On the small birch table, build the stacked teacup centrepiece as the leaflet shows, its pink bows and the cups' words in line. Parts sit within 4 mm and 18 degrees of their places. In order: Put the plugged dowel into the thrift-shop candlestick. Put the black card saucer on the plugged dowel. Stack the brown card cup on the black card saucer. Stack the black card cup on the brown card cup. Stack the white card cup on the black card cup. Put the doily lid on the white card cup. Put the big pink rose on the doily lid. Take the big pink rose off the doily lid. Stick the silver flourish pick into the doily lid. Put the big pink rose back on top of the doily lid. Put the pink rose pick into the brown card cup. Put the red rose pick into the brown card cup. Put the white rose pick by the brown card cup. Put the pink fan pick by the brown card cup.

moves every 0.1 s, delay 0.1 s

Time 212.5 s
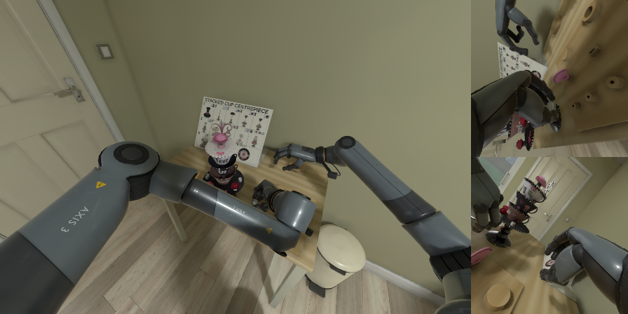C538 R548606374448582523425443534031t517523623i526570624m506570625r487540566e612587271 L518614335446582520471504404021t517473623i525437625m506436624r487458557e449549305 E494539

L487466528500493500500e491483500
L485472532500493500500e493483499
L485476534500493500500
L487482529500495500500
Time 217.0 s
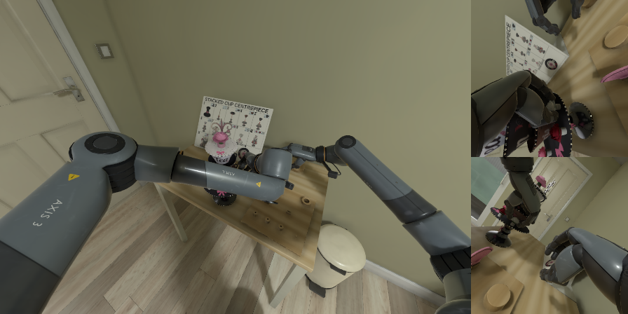C538 R548605374448582523425443534031t517523623i526570624m506570625r487540566e612587271 L507606355445583511485503401023t516475623i525436625m506435625r486457556e442545304 E494539

Lt500502500i500497500m500497500
Lt500504500i500496500m500496500
Lt501502500i501494500r500501503
Lt501500500r500501505
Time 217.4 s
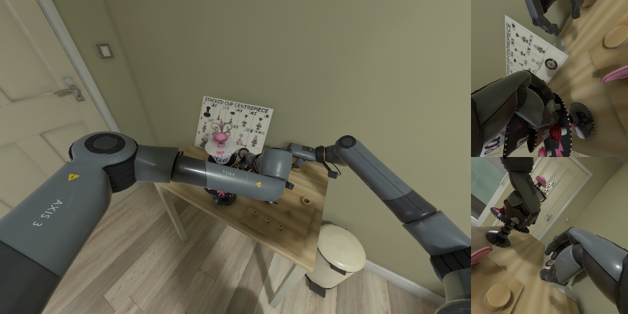C538 R548605374448582523425443534031t517523623i526570624m506570625r487540566e612587271 L507606355445583511485503401030t516478623i525433625m506431625r486457556e442545304 E494539

Lr500501505
Lr500501505
Li500500499r500501505
Lr500501504
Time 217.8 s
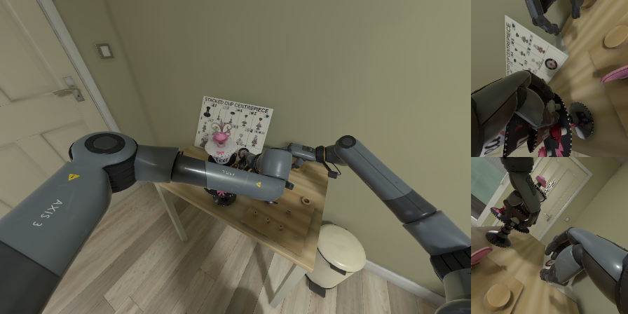C538 R548605374448582523425443534031t517523623i526570624m506570625r487540566e612587271 L507606355445583511485503401031t516477623i526429625m506430625r487459563e442545304 E494539

Lr500501503
hold
hold
R500497496 L502497500
R500492490500501501500t500502500i500499500m500499500 L505492499
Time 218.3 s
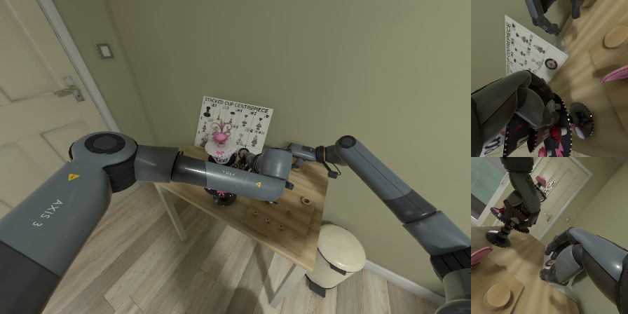C538 R548605374448582523425443534031t517523623i526570624m506570625r487540566e612586270 L507606355445583511485503401031t516477623i526429624m506430625r487460566e442545304 E494539

R499485481499502502500t500504499m500498499 L510486498500500499500
R498479472498503502500t500502500m500498500 L513482497500500498500
R496476466498503503500t500502500 L512483495501499493500
R496474464498503504500t501504500i500498500m500498500r500500498 L509489493501499488500e493498500
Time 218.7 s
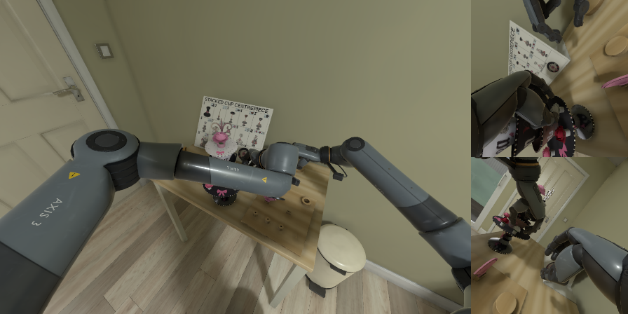C538 R547598364447581524428442537027t517525623i526569624m506568624r487540566e618583260 L511599354447584511486504401031t516477623i526429624m506430625r487460566e444543304 E494539

R496473463497503504500t500499500i500500501m500499500r500500501 L507494493501498485500e484499499
R495473464497503503500t500502500i500499500m500498499r500500499e513483468 L506496492502498482500
R496475466497503503500t500500501i500498500m500498500r500500501e509485470 L505497492502498481500
R497477469498503503500t500501500m500499500e505490471 L505496492502498481500t500498500i500501500m500501500
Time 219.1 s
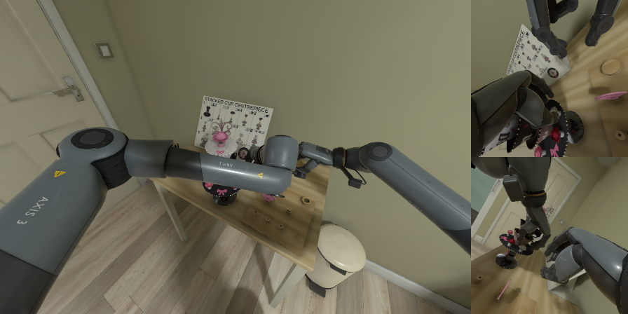C538 R545586348444579524433439543024t517527623i525568625m506567624r487540566e624575245 L516597350469594512490509401031t516477623i526429624m506430625r487460566e436544304 E494539

R498485478498502503500t500505499i500496499m500497499r500500499e502497480 L505499491501498482500t501497499i500500501m500502499
R499491487t500501500i500499500m500499500r500500501e501499488 L506498492501498481500t501494499i500502500m500503499r500500497
R500496495t500504500i500499500m500498500r500500499 L506499493501497481500t500501500i500499500m500501500r500500501
Rt500499501m500501501r500500501 L505499492502497481500t500498500i500501499m500501500r500500499
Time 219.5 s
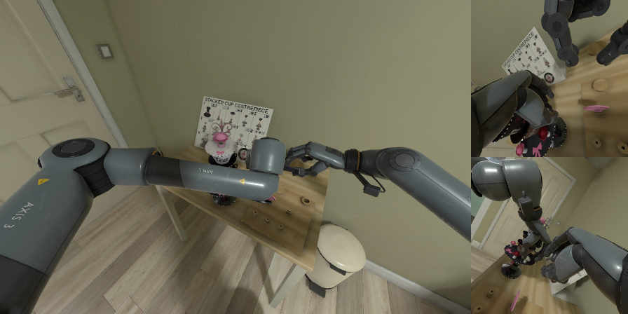C538 R545580339442578524436438546019t517529623i525565624m506565624r487540566e624574239 L519596347496599513497513401026t517473623i526430625m506432624r487460565e427550303 E494539

Rt500499500 L505499491502498481500t500501501i500502500r500500502
L506498491502498481500t500499500i500501500r500500501
L506499492502498482500t500501501
L505500492501498482500t500499500
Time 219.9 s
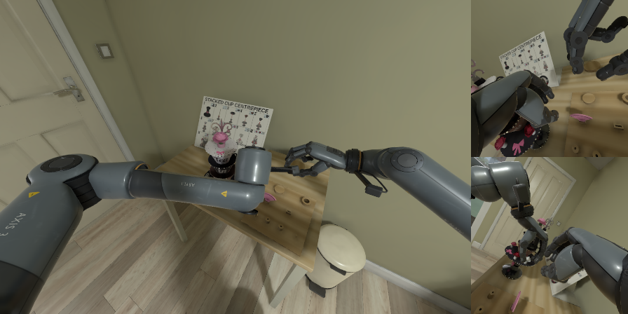C538 R545580339442578524436438546020t517529623i525565624m506565625r487540567e624574239 L523595343524596516505516401026t517474623i526431624m506432624r487460567e420558300 E494539

L505500491501498481500t500495499i500502500m500502500r500500498
L506500491502498481500t500499500i500500501m500499500r500500499
L506500491502498481500t500497500i500501500m500501500
L506501491502498481500t500502501i500502500r500500501e490522489
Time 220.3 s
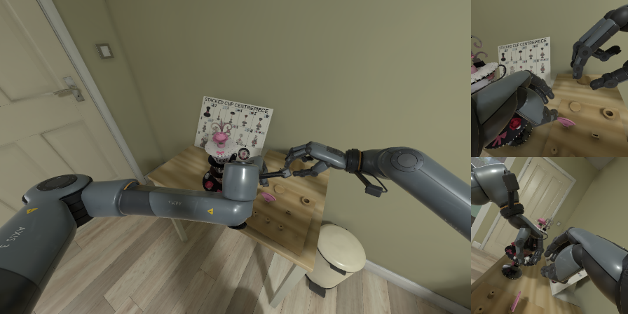C538 R545580339442578524436438546020t517529623i525565624m506565625r487540567e624574239 L526595339550585519512515402023t517471623i525431625m506433624r487460566e414569295 E494539

L507501491502498481500t500499500
L507501491502498481500t500496499i500504500m500503500r500500498
L506501491501498481500t500501500i500501500m500501501r500500501
L507501491501498481500t500501500i500501500r500500501
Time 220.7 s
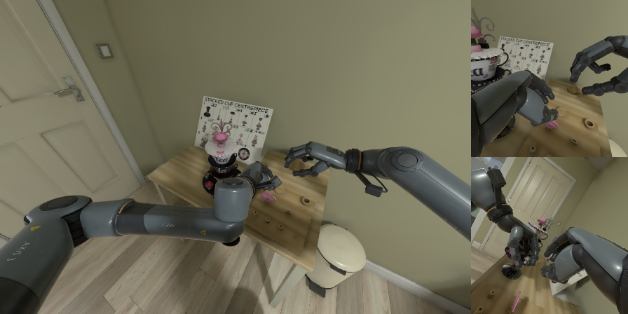C538 R545580339442578524436438546020t517529623i525565624m506565625r487540567e624574239 L530594336571566523520513403019t517470623i525435625m506435624r487460565e411580289 E494539

L507501492502497481500e501529484
L507502492502497482500
L507502492502498483500
L506501493502499486500e505529480
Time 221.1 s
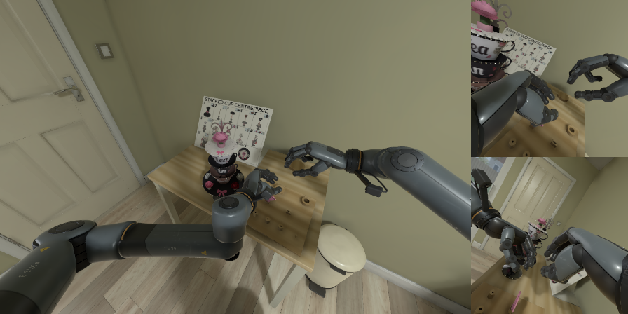C538 R545580339442578524436438546020t517529623i525565624m506565625r487540567e624574239 L533593332586544528527509404020t517471623i525435625m506434625r487460567e412593282 E494539

L503501496501500492500e504519486
L501500498500500497500
hold
hold
